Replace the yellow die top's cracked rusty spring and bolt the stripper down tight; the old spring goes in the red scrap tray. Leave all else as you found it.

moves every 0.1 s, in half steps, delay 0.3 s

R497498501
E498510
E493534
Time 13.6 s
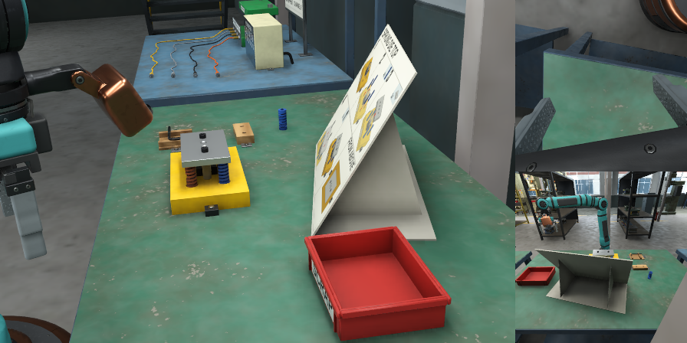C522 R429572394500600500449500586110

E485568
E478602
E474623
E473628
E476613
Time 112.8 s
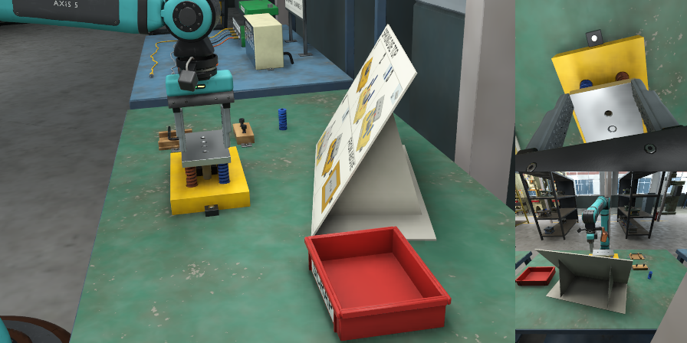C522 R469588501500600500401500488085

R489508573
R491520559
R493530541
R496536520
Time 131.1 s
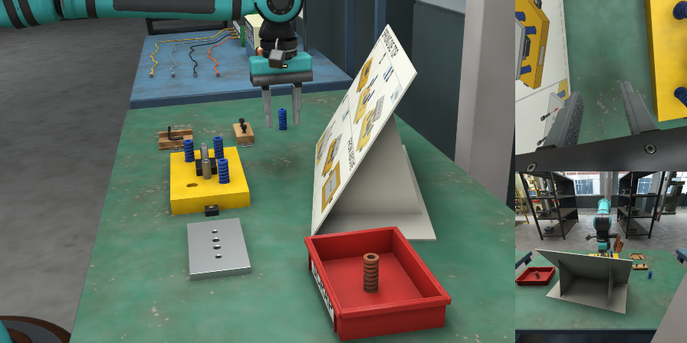C522 R506587528500600499401500488042

R502496645
R502498645
R502498645
R502500645
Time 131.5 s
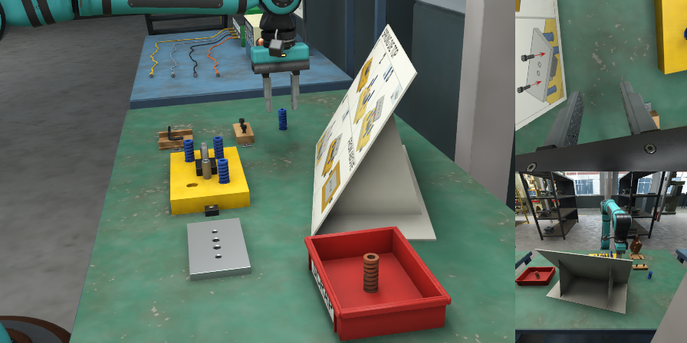C522 R507587552500600499401500488042

R504506646
R503516639
R502536617
R499550589
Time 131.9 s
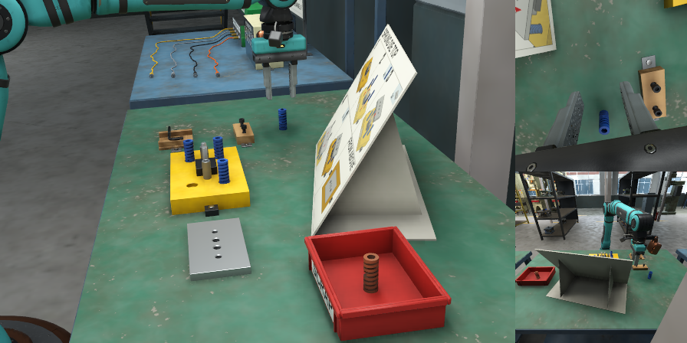C522 R507587576500600499401500488042

R500542550
R499522524
hold
hold
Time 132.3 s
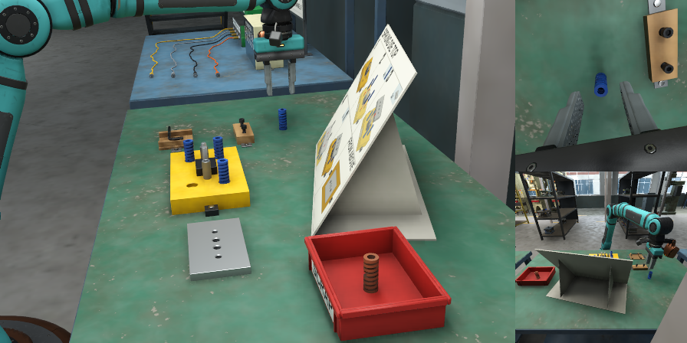C522 R508593595500600499401500488042

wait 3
R498498498
R500498498
hold
hold
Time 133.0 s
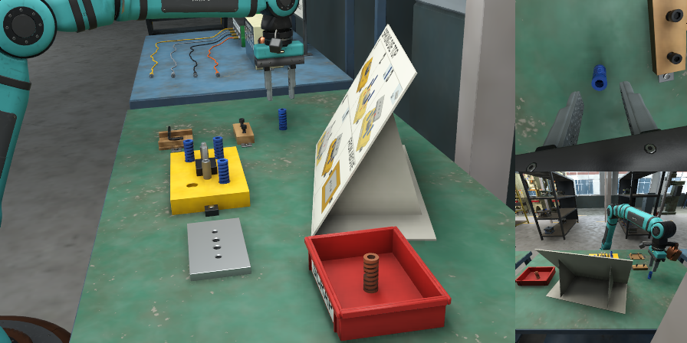C522 R508595597500600500401500488042

hold
hold
R498526500
R500552500
R500566500
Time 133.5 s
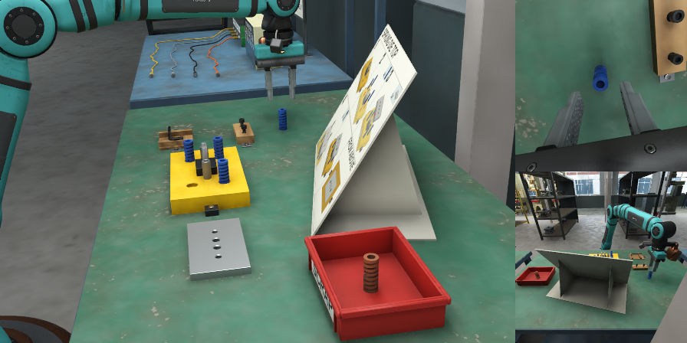C522 R508595596500600500401500488042

R500558498
R498532498
R498514498
hold
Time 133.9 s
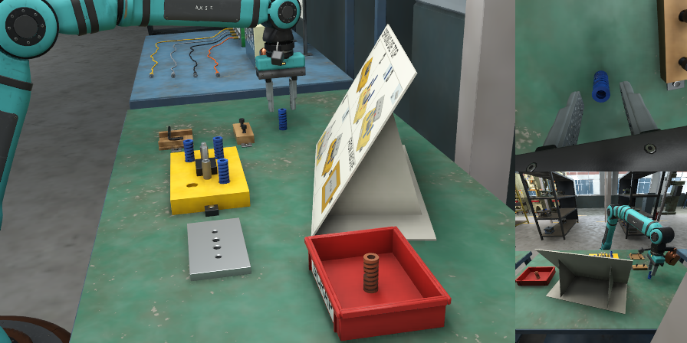C522 R509604597500600500401500488042

R498498500500500500460
R498498500500500500460
R498498500500500500468
hold
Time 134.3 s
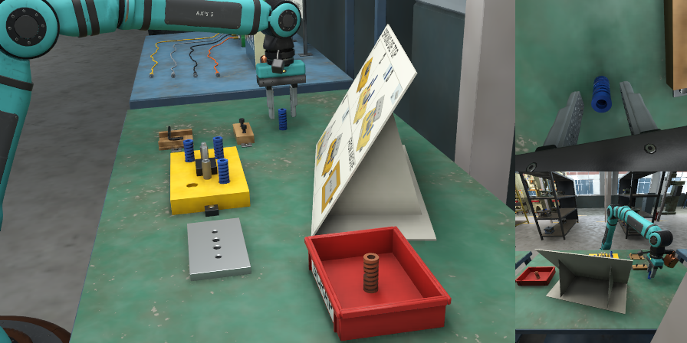C522 R509607596500600500401500488032

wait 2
R498470500
R497440496
R490402485
R482386469
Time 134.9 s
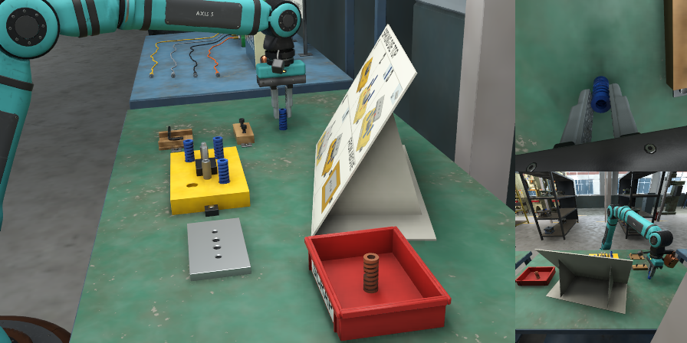C522 R509606596500600500401500488019

R471388444
R460406420
R448432397
R440460384
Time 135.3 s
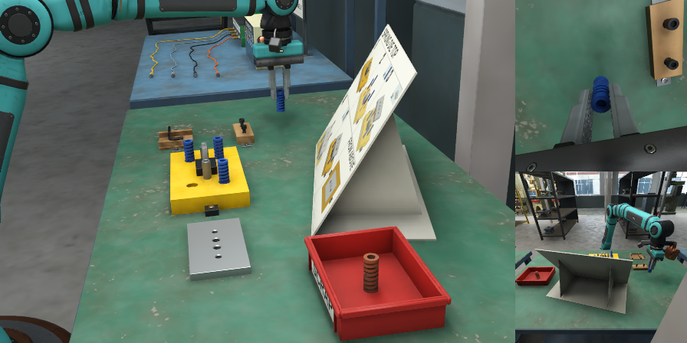C522 R506590592500600500401500488019

R437480375
R437492373
R437496373
R435498373
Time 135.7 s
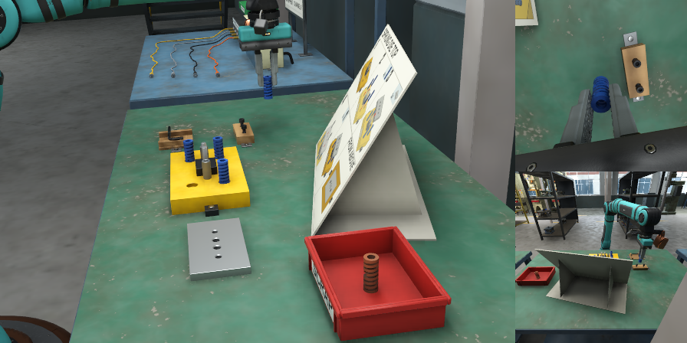C522 R498581574500600500401500488019

R435496375
R435496375
R435496375
R435498373
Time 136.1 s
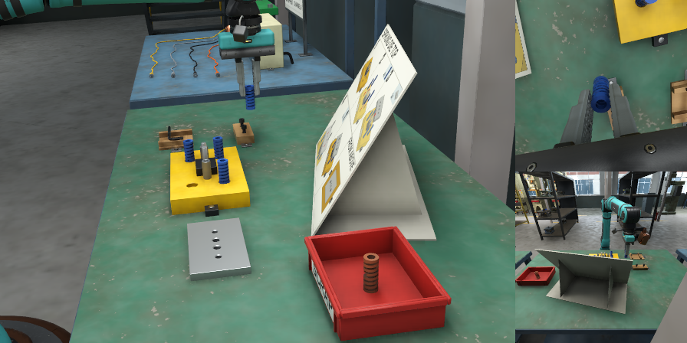C522 R487581553500600500401500488019

R435498373
R435498373
R435498373
R435502375
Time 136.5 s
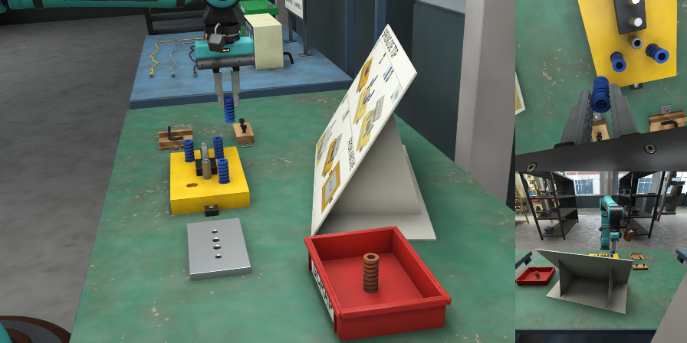C522 R477581532500600500401500488019

R439514379
R443528392
R459546422
R477560457
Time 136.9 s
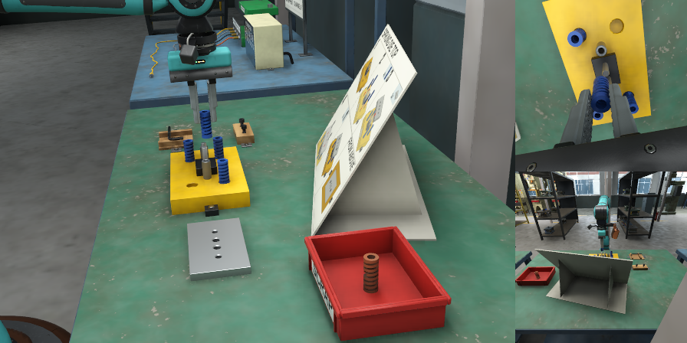C522 R467582512500600501401500488019

R492570483
R497568496
R496548500
hold
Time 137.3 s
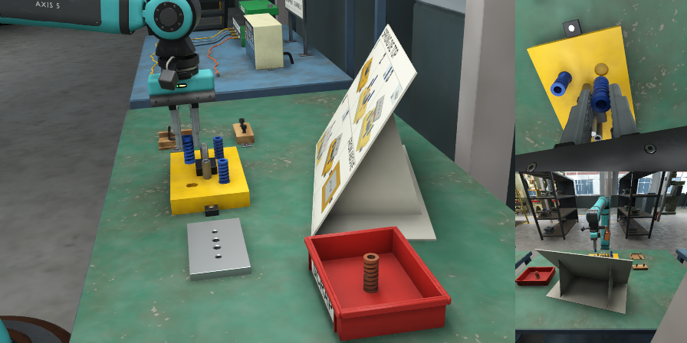C522 R462591502500600500401500488019

hold
hold
hold
R500504500
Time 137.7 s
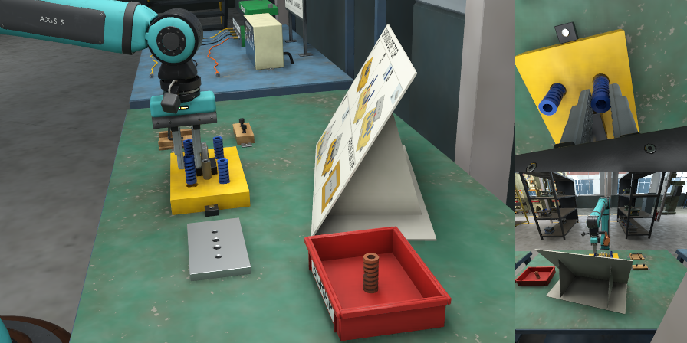C522 R462598501500600500401500488019

R500512500
R498518500
R498518500
R496512500
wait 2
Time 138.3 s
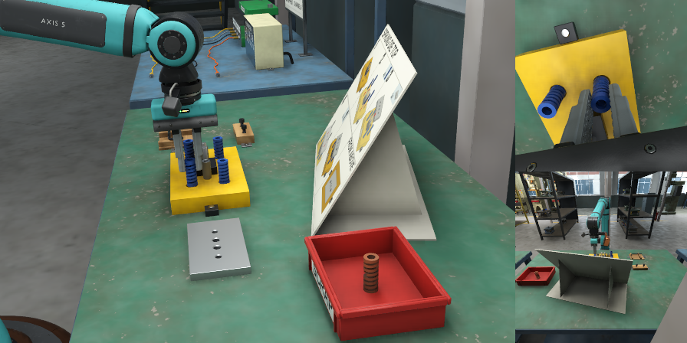C522 R462600501500600500401500488019

hold
R498500500500500500515
hold
hold
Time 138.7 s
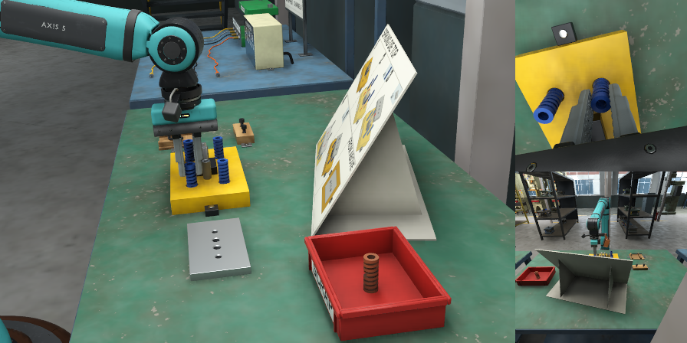C522 R462601501500600500401500488019

hold
R498486502
R498464502
R501444490
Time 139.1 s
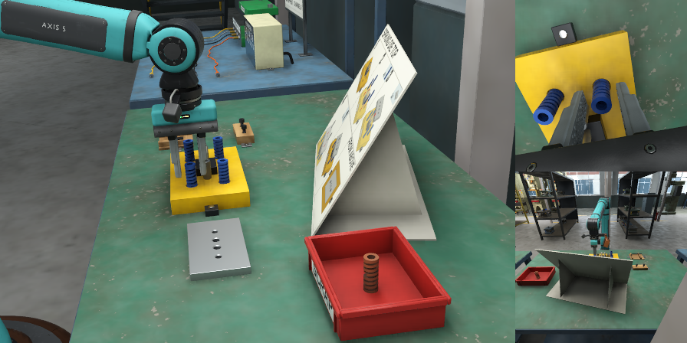C522 R462602501500600500401500488034

R506432470
R514436437500500500540
R524452406500500500540
R531470383500500500540
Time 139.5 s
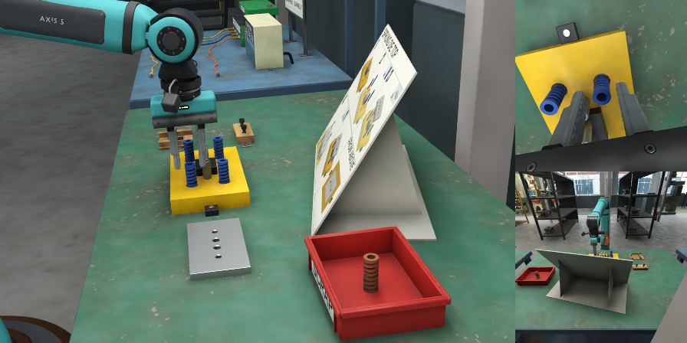C522 R462594500500600500401500488034

R534484371500500500540
R535496367
R533508365
R532528371
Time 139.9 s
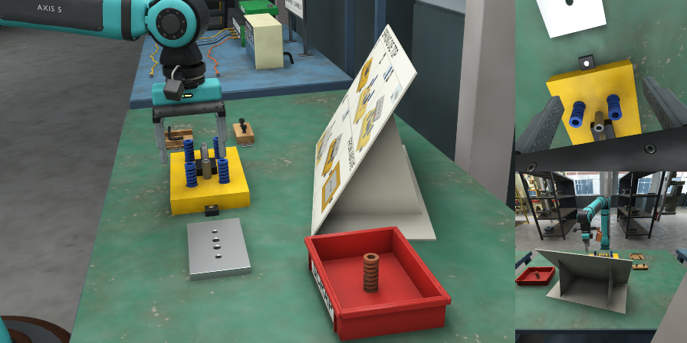C522 R467588483500600501401500488109

R529552383
R524574408
R514588439
R506578469
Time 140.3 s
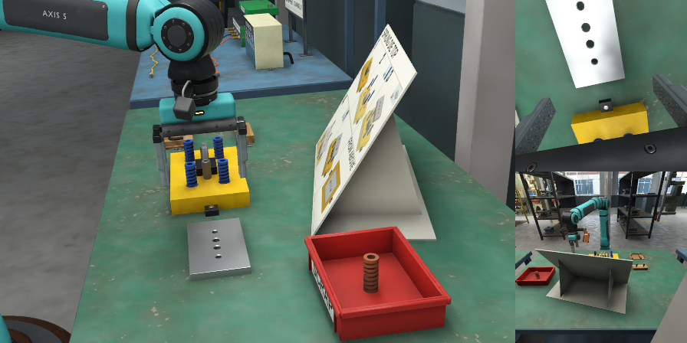C522 R473592461500600501401500487110

R500548488
hold
hold
R498498500
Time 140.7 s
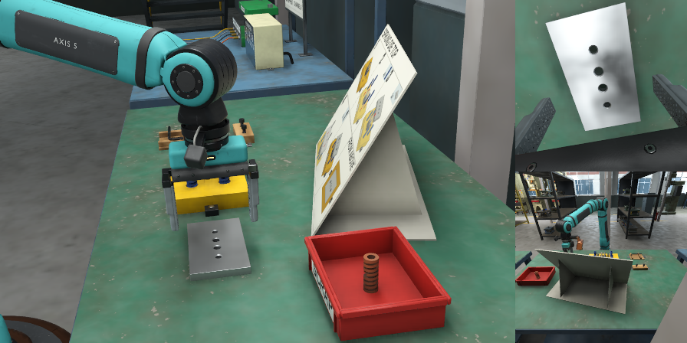C522 R475605453500600501401500487110

hold
R498502500
R498518500
R498536502
R498546502
R498540502
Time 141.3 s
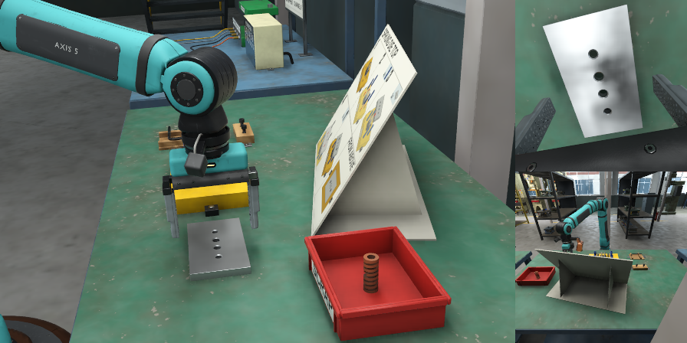C522 R475606453500600500401500488110

R498524500
hold
hold
R498498502500502500460
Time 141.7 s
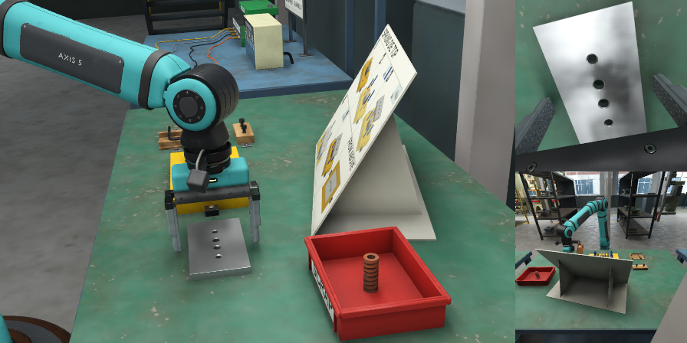C522 R475613453500600500401500488110

R498498502500502500460
R498498502500500500460
R498496500500500500460
R498496500500500500490
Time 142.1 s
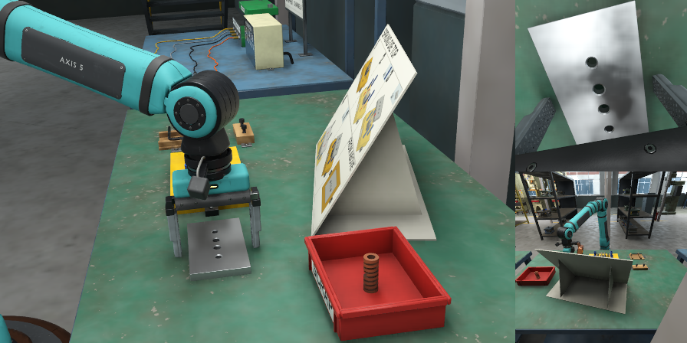C522 R475614453500600500401500488092

R498496500500500500490
R498496500500500500490
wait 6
R498496502
hold
hold
R496492502
R496490502
R498488502
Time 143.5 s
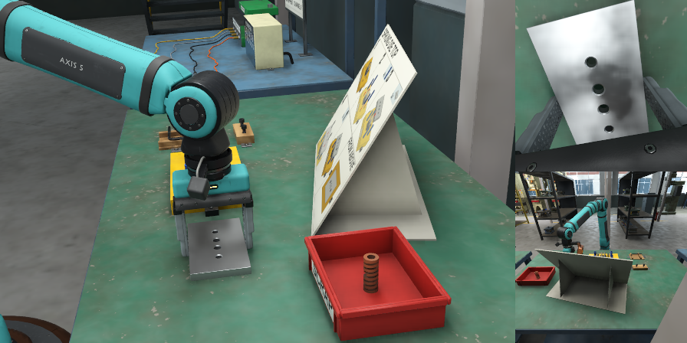C522 R475614453500600500401500488088

R498484502
R498480500
R496474500
R496466500
R496458502
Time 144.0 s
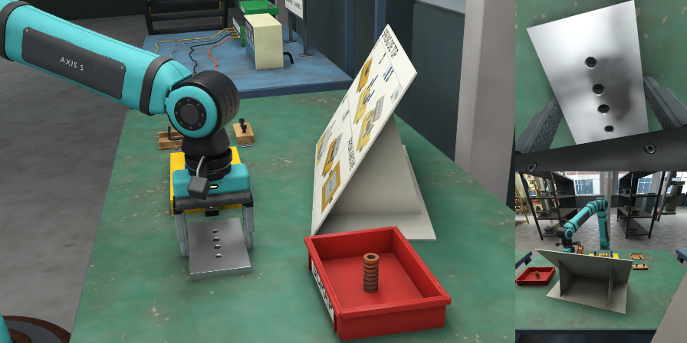C522 R475614453500600500401500488088

R498432502
R498414502
R497396508
R496394520
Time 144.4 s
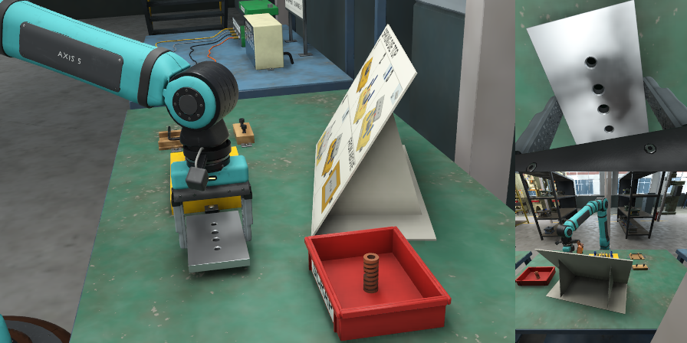C522 R475609453500600500401500488088

R493404545
R490420569
R487446591
R486466601
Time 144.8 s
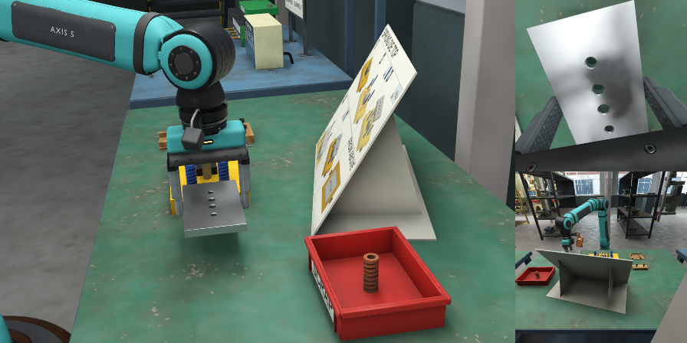C522 R475593456499600500401500488088

R487482607
R485488611
R485490611
R483490611
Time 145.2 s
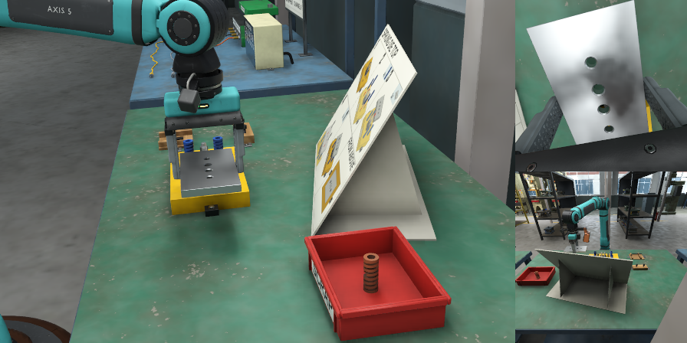C522 R473587472500600500401500488088

R483490611
R485492611
R485492611
R485492609
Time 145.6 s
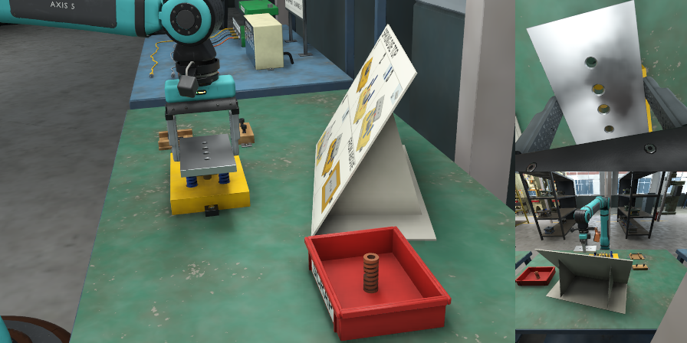C522 R471587490500600500401500488088

R485496607
R486502599
R489512575
R492516549
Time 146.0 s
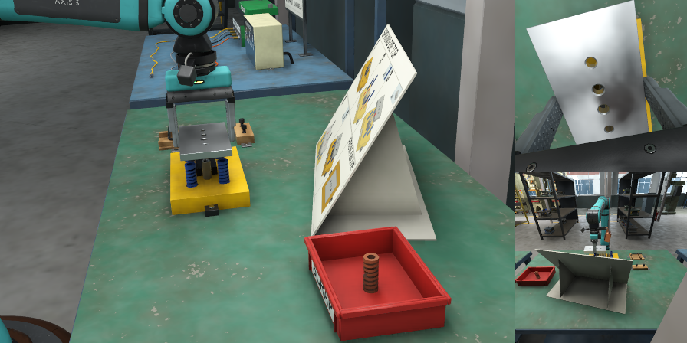C522 R468587508500600500401500488088

R495512524
hold
hold
R496490500
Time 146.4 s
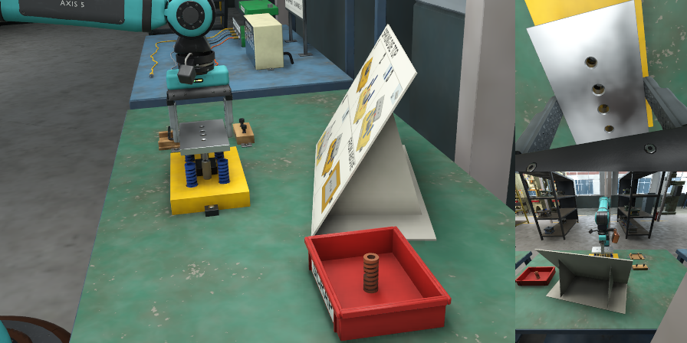C522 R467591518500600500401500488088

hold
hold
hold
hold
R498492502
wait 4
